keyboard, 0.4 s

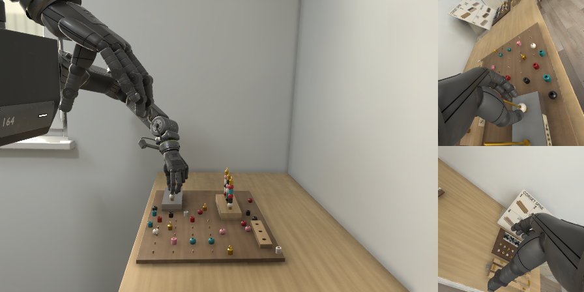R -136 38 417, 0 100 0, 100 0 -9, 81, tips 13 -10 103, 18 89 104, 3 90 105, -11 90 102, -24 88 86. L -133 342 1011, 0 100 -1, -50 0 86, 22, tips 13 -22 104, 20 -56 105, 5 -57 105, -8 -33 55, -18 -33 50. Base. Camera 416, 1 20 98, 100 -3 0

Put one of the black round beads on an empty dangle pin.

L> a28 r46 s16 e6 z4 thumb 0 2 0 index 0 -2 -1 middle 0 -2 0
